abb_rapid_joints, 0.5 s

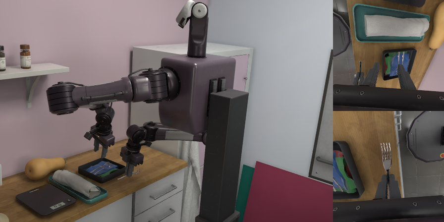R joints 4 6 -46 98 -29 -89 -11, 356 40 949, 16 1 -99, -99 6 -16, 5. L joints 78 62 -100 127 -56 -30 55, 416 164 1073, 35 -17 -92, 94 3 35, 40. Torso joints 941. Base. Camera -739 1156 1708, 60 -75 -27, -77 -64 6
T_ROB_R: MoveAbsJ [3.6,5.9,-46.1,97.9,-28.6,-89.3,-11.3], vmax, fine, tool0;
T_ROB_R: g_MoveTo 4.6;
T_ROB_L: MoveAbsJ [78.0,61.7,-100.4,126.9,-55.5,-29.8,55.0], vmax, fine, tool0;
T_ROB_L: g_MoveTo 39.5;
Set_torso [940.7];
Set_base [0.0,0.0,0.0];

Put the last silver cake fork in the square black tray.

T_ROB_R: MoveAbsJ [3.9,5.4,-45.4,97.5,-29.1,-89.4,-12.0], vmax, fine, tool0;
T_ROB_R: g_MoveTo 4.7;
